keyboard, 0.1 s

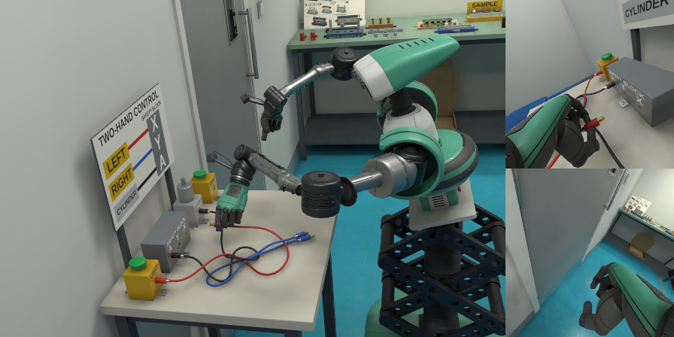R -52 794 1886, -26 97 1, 6 0 100, 14, tips 17 27 107, 17 68 108, 7 43 74, -10 40 66, -21 39 60. L -185 835 1354, -28 96 -7, 25 14 96, 2, tips 19 -34 106, 18 -57 108, 7 -45 63, -10 -43 56, -22 -41 51. Base. Camera 892, -5 43 90, 99 12 0

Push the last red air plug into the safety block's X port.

L> a3 f1 s8 q2 x2
